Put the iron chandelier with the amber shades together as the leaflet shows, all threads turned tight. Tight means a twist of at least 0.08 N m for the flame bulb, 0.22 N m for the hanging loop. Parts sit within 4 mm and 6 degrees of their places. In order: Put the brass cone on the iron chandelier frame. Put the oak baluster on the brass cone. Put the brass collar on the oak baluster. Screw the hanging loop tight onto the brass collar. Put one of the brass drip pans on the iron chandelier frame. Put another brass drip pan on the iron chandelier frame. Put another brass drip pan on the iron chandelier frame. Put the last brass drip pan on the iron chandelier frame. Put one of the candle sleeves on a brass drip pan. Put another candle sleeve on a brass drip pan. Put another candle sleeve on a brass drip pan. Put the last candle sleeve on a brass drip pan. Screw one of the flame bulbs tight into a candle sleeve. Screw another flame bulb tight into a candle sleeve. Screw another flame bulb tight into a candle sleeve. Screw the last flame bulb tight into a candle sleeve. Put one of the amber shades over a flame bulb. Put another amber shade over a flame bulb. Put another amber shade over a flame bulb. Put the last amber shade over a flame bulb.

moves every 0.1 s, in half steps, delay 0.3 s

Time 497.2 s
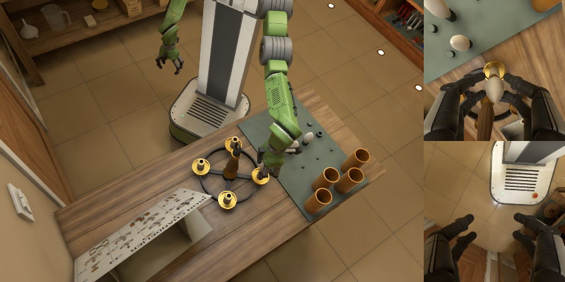C561 R475830542499600500592501461070t518457647i518543647m482543647r482457647e497726603 L571761376500600500514500401030t518523646i518477647m482477646r482523646e571700453

L500498502500398500500
L500498504500398500500
L500496502500398500500
L498498502500396500500
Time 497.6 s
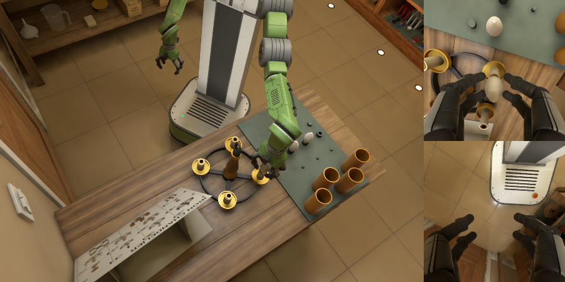C561 R475830542499600500592501461070t518457647i518543647m482543647r482457647e497726603 L570761375500600500580500440030t518523646i518477647m482477646r482523646e571702453

L498498502500396500500
L500500504500398500500
L500496502500398500500
L500498502500396500500
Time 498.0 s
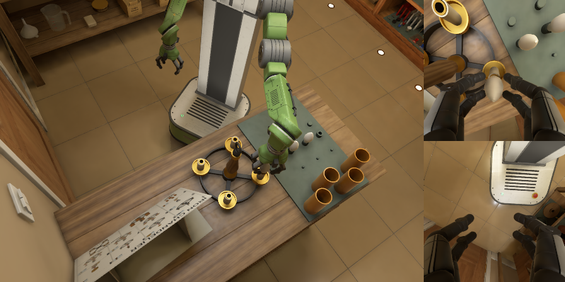C561 R475830542499600500592501461070t518457647i518543647m482543647r482457647e497726603 L570761375500600500599500512030t518523646i518477647m482477646r482523646e570703453

L500498504500396500500
L500498504500396500500
L500496502500396500500
L500496502498398500500t500498500i500503500m500503500r500498500
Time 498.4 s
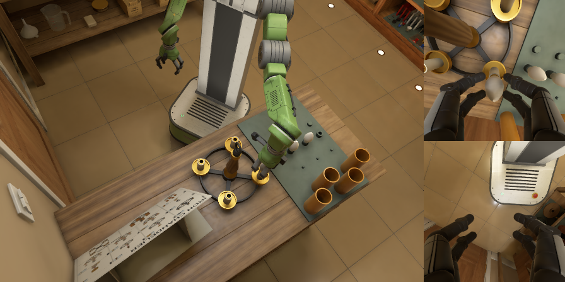C561 R475830542499600500592501461070t518457647i518543647m482543647r482457647e497726603 L570761375500600500563499578030t518523646i518477647m482477646r482523646e570703452

L500498504498398500500t500495500i500505500m500505500r500495500
L500500504500404500500i500505500
L500498502500440500500t500495500i500505500m500505500r500495500
L498498502500478500500t500495500i500505500m500505500r500495500
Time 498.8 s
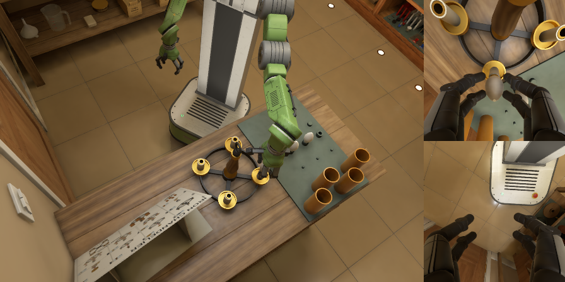C561 R475830542499600500592501461070t518457647i518543647m482543647r482457647e497726603 L570760375500600500491500600030t518523646i518477647m482478646r482523646e571704452

Lt500495500i500505500m500505500r500495500
Lt500501500i500506500m500505500r500495500
Li500500499m500501500r500495500
Lt500499500i500502499m500501500r500499500
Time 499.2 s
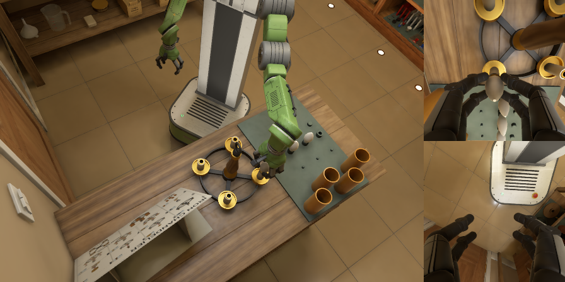C561 R475830542499600500592501461070t518457647i518543647m482543647r482457647e497726603 L570761375500600500447500585018t518517647i518483647m482484647r482517646e571704452

L500498504500508500500t500494498i500507497m500506497r500495497
L500498502500544500500t500491497i500512496m500511496r500491496
L500498502500582500500m500510496
L500496502498600500500i500511496
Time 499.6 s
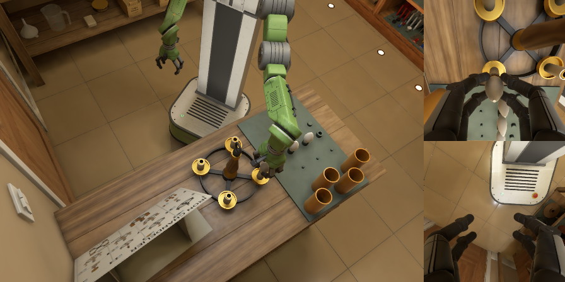C561 R475830542499600500592501461070t518457647i518543647m482543647r482457647e497726603 L570761375500600501447500585017t518517647i518484647m482485647r482514647e571704452

L500496504498604500500t500493498i500512496m500509497r500491497
L500496504500604500500t500492497i500513495m500510496r500489496
L500496504500606500500t500492497i500514495m500511496
L498496504500606500500i500514494
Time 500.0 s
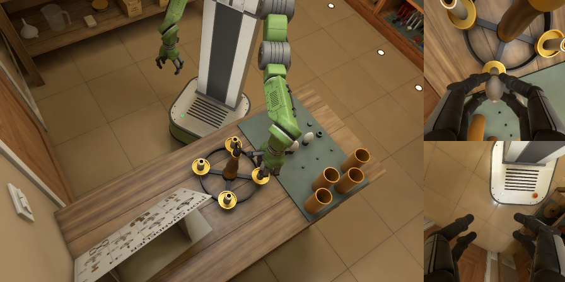C561 R475830542499600500592501461070t518457647i518543647m482543647r482457647e497726603 L570761375500600500495500600012t518514646i518486646m482488646r482513646e571704452

L498496504500604500500
L500496504500604500500
L500496504500604500500
L500496504500606500500
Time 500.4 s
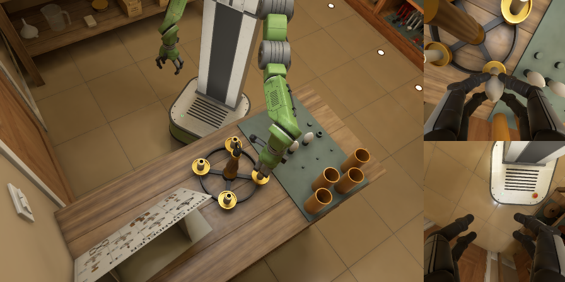C561 R475830542499600500592501461070t518457647i518543647m482543647r482457647e497726603 L570761375500600500560500580011t519513646i518486647m482488646r482512646e571704453

L500496504500606498500
L500496504500604498500
L500496504500604500500
L500496504500604500500
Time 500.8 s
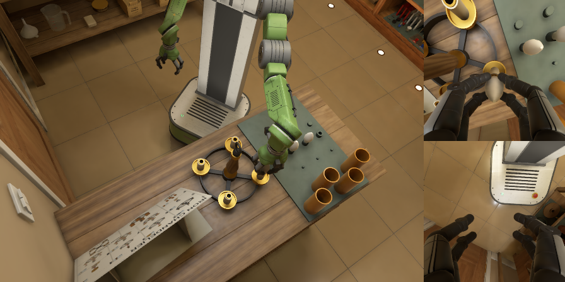C561 R475830542499600500592501461070t518457647i518543647m482543647r482457647e497726603 L570761375500600500600500505010t519513646i518486646m482488646r482512646e571703453

L502496504500604500500
L502496504500606500500
L502496504500606500500
L502496504498604500500
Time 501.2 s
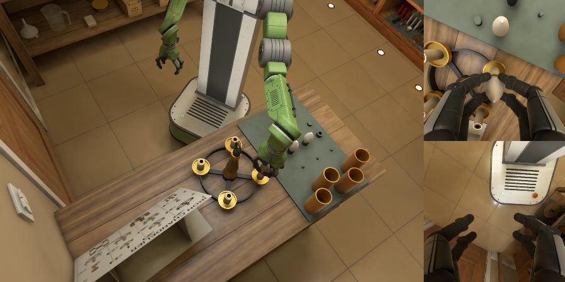C561 R475830542499600500592501461070t518457647i518543647m482543647r482457647e497726603 L570761375500600500575500434010t519513646i518487646m482488646r482512646e570701453

L502496504498604500500
L502496504500606500500
L502496502500600500500
L502496502500576500500
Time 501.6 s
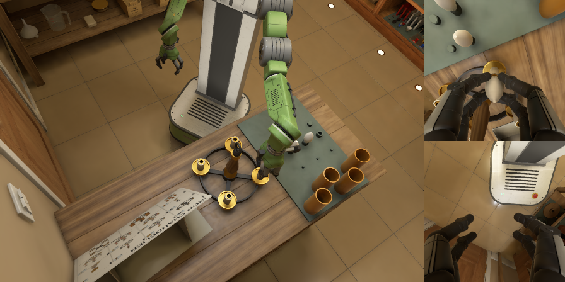C561 R475830542499600500592500461070t518457647i518543647m482543647r482457647e497726603 L570761375500600500506500400010t519513646i518487646m482488646r482512646e571700453

L502496502498554500500
L500496502498542500500
L500496502500540498500
Re500500500 L500496502500540498500e500486496
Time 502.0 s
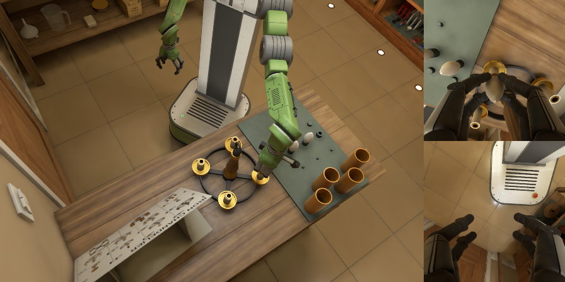C561 R475830542499600500592501461070t518457647i518543647m482543647r482457647e497726603 L570761375499600500441500420010t519513646i518487646m482489646r482513646e571698453

L500496502500540500500
L500496502500540500500
L500496502500538500500
L500496502498530500500
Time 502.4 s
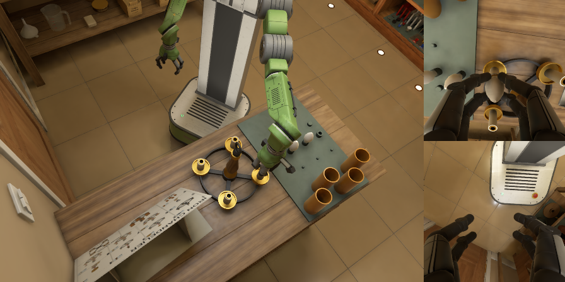C561 R475830542499600500592501461070t518457647i518543647m482543647r482457647e497726603 L570761376500600500419500442010t520513646i518487646m482490646r482512646e571697453

L500496502498520500500
L500498502500500500500
hold
hold
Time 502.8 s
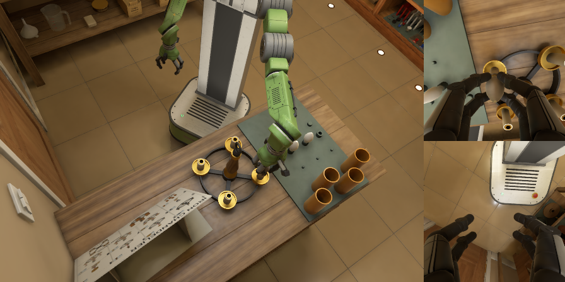C561 R475830542499600500592501461070t518457647i518543647m482543647r482457647e497726603 L570762376500600500406500465008t521511645i518487646m482492645r482512646e571696453

hold
hold
Lt499495498i500512496
Lt499497498i500510496m500504497r500493496
Lt499503500i500501499m500496500r500501499
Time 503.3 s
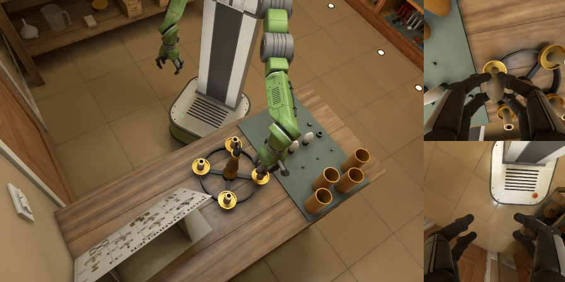C561 R475830542499600500592501461070t518457647i518543647m482543647r482457647e497726603 L570762376500600500407500464008t521511645i518487646m482493645r482511646e571696453

Lt498509501i500493500m500487501r500509500
Lt498511502i500490501m500485502r500511501
Lt498510502i500490501m500485502r500511502
Lt499505501i500494501m500492501r500506501
Lt499501500i500498500m500498500r500502500
hold
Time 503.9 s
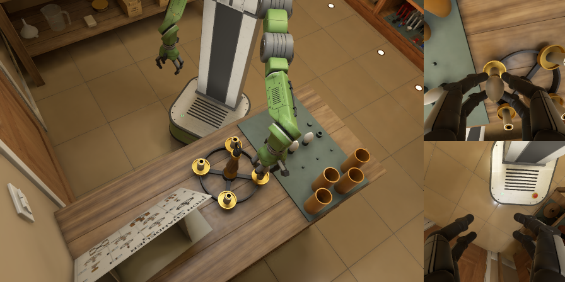C561 R475830542499600500592501461070t518457647i518543647m482543647r482457647e497726603 L570761375500600500406500465025t519521646i518480646m482481646r482520646e571696453

Lm500501500
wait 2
L498478504
L500454504
L506434512
L519424522t500499500i500501500m500501500
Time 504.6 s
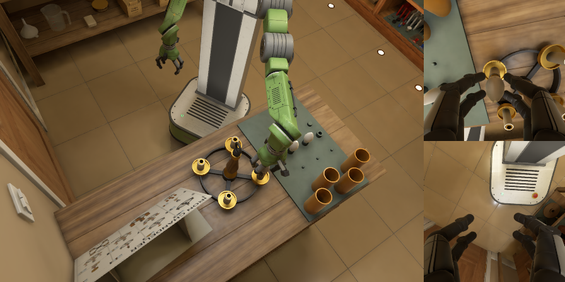C561 R475830542499600500592501461070t518457647i518543647m482543647r482457647e497726603 L570762376500600500406500465031t518523647i518477647m482477647r482523646e571696453

L535434541r500499500
L552456559500502500500
L562488568
L562514568502502500500
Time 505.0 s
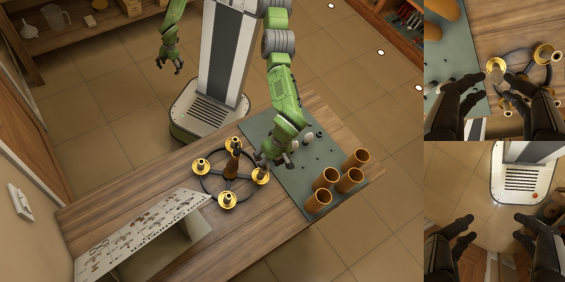C561 R475830542499600500592501461070t518457647i518543647m482543647r482457647e497726603 L571751377500600500406500465031t518523647i518477647m482477647r482523646e571693455

L547548555
L531570535
L516568518
L506550506
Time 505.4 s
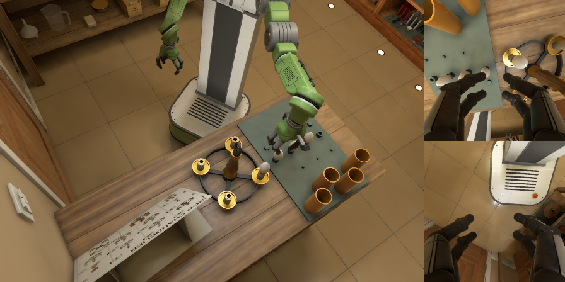C561 R475830542499600500592501461070t518457647i518543647m482543647r482457647e497726603 L584745391500600498406499466029t518522647i518478647m482478647r482522646e576696467

L500528504
hold
hold
hold
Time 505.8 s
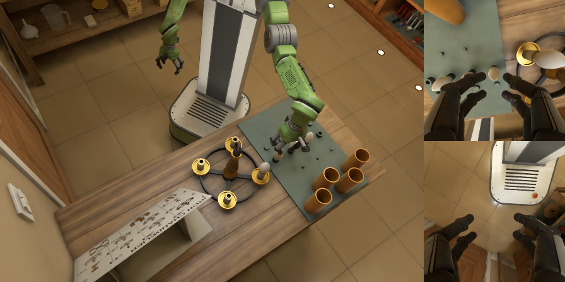C561 R475830542499600500592501461070t518457647i518543647m482543647r482457647e497726603 L588759395500600500406500466029t518522647i518478647m482478647r482522646e577703471

L500514504
L500532504
L500548502
L500552502500500498500
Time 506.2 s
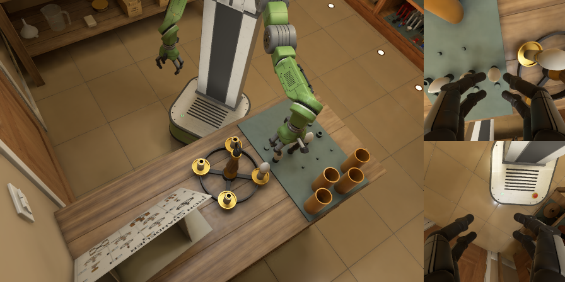C561 R475830542499600500592501461070t518457647i518543647m482543647r482457647e497726603 L588760395500600500406500466029t518522647i518478647m482478647r482522646e577704472

L498548502
L500536502t500497500i500503500m500503500r500498500
L500520502t500495500i500505500m500505500r500496500
L500508504t500495500i500505500r500496500
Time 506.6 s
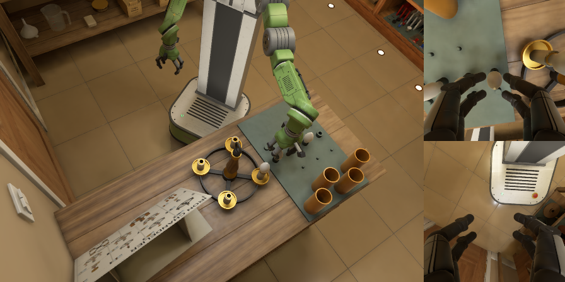C561 R475830542499600500592501461070t518457647i518543647m482543647r482457647e497726603 L588769396500600500406500466029t518522647i518478647m482478647r482522646e577708472

Lt500495500i500505500m500505500r500496500
Lt500495500i500505500m500505500r500496500
L500498502t500495500i500505500m500505500r500496500
Lt500499500i500505500m500500499r500496500
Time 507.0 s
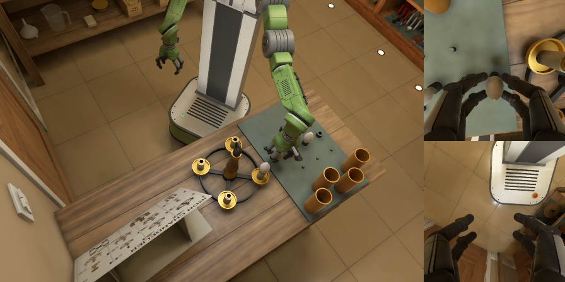C561 R475830542499600500592501461070t518457647i518543647m482543647r482457647e497726603 L588775395501600500406501466020t518518647i518481647m482482647r482519646e577709472

Li500501500m500499500r500495501
Lt500496498i500505498m500505498r500497499
Lt500491497i500509496m500512497r500493497
Lt500491497i500511496m500513496r500492496
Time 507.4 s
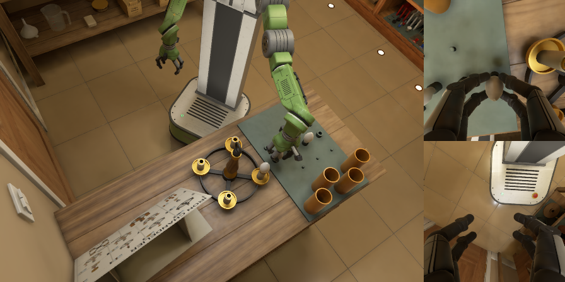C561 R475830542499600500592501461070t518457647i518543647m482543647r482457647e497726603 L588775396501600500406501466013t518514647i518485647m482484647r482516647e577710472

L500496502i500510496r500491496
L500476502
L498454502
L488438504500496500500
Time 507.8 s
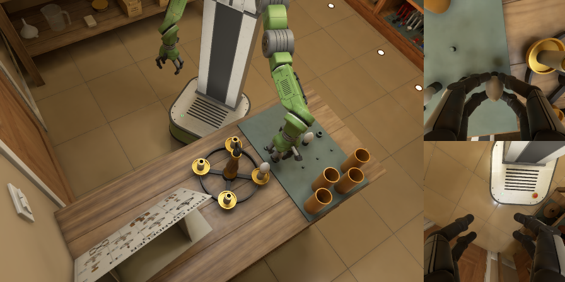C561 R475830542499600500592501461070t518457647i518543647m482543647r482457647e497726603 L588775396501600500406501466010t519512646i518487646m482486646r482514646e577710472

L478436507500490500500
L474446509502480500500
L474458509502470502500
L474468509500464502500
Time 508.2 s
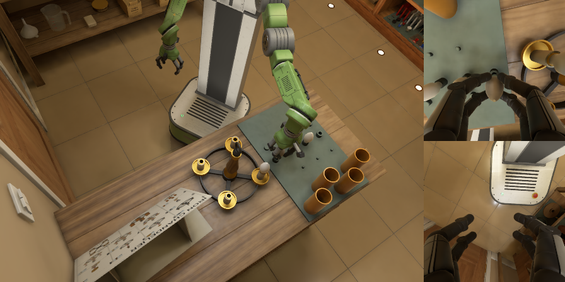C561 R475830542499600500592501461070t518457647i518543647m482543647r482457647e497726603 L588769395501600500406500466009t519512646i518487646m482486646r482514646e577707472

L474474507500462500500
L472476507502462500500
L472480509502464500500
L474482509500464500500
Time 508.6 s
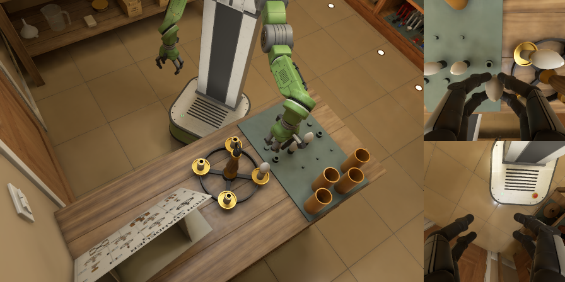C561 R475830542499600500592501461070t518457647i518543647m482543647r482457647e497726603 L582758397500600500415500447009t519512646i518487646m482486646r482514646e575705473

L474484507500464500500
L474484507500464500500
L474486509500464500500
L472488509500464502500
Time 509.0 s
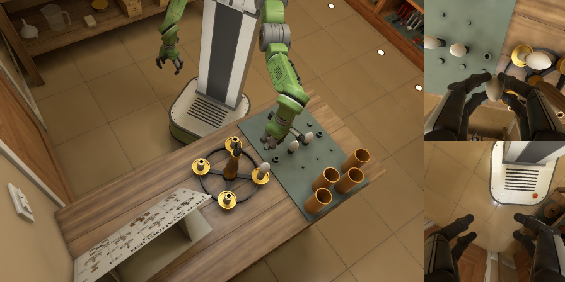C561 R475830542499600500592501461070t518457647i518543647m482543647r482457647e497726603 L577754398500600500431500428009t519512646i518487646m482486646r482514646e573705474

L474488507500464502500
L474488507502464500500
L474490509502464500500
L474492509500464500500
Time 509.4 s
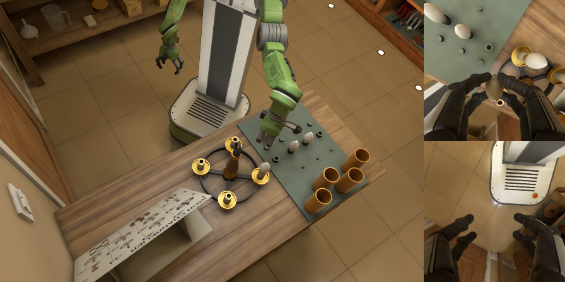C561 R475830542499600500592501461070t518457647i518543647m482543647r482457647e497726603 L570751399500600500456500410009t519512646i518487646m482486646r482514646e571706475

L474492509500464500500
L474492509500464500500
L474492507500464500500
L474494507500464500500
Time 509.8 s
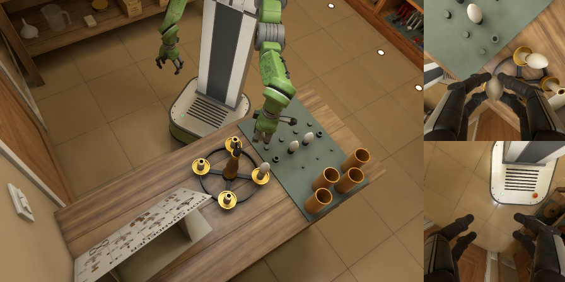C561 R475830542499600500592501461070t518457647i518543647m482543647r482457647e497726603 L565749400500600500482500402009t519512646i518487646m482486646r482514646e569706475

L474494509500464500500
L474496509500464500500e490500502
L474498509500464502500e492498502
L474498509500464502500e492500502
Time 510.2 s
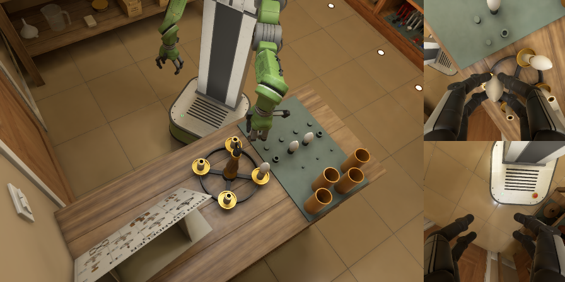C561 R475830542499600500592500461070t518457647i518543647m482543647r482457647e497726603 L559747402500600500509500400009t519512646i518487646m482486646r482514646e566707475

L474500509500464500500e490502502
L474504507500464500500e490502502
L474506507500464500500e490502504
L474512509500464500500
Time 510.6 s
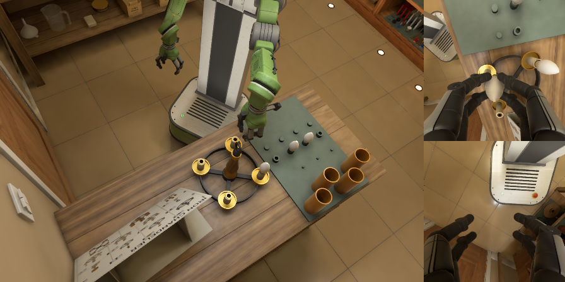C561 R475830542499600500592500461070t518457647i518543647m482543647r482457647e497726603 L553747403499600500536500407009t519512646i518487646m482486646r482514646e564707476

L474516509500466500500
L478526507500480500500
L484530504
L490522504
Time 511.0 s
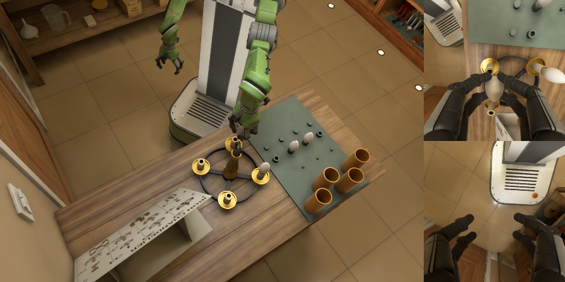C561 R475830542499600500592500461070t518457647i518543647m482543647r482457647e497726603 L548748404500600500557500418009t519512646i518487646m482486646r482514646e562708476

L498506504
hold
hold
hold
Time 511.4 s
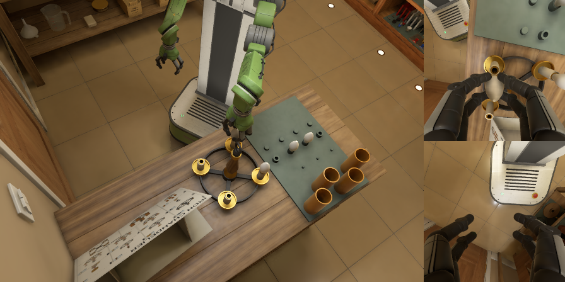C561 R475830542500600500592500461070t518457647i518543647m482543647r482457647e497726603 L544755405500600501567500426009t519512646i518487646m482486646r482514646e561712477

hold
hold
L502500500
hold
hold
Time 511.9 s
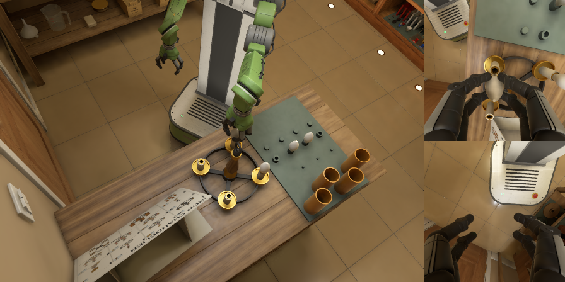C561 R475830542499600500592500461070t518457647i518543647m482543647r482457647e497726603 L544755405500600500567500426009t519512646i518487646m482486646r482514646e561712477

hold
L502498504
L504500508
L508502510498500502500
L508504508
L508504508
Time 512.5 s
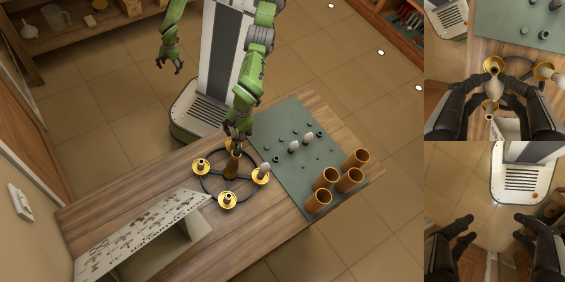C561 R475830542499600500592500461070t518457647i518543647m482543647r482457647e497726603 L544755405500600500567500426009t519512646i518487646m482486646r482514646e561712477

L506504508
L504506506
L502508504
L502510502
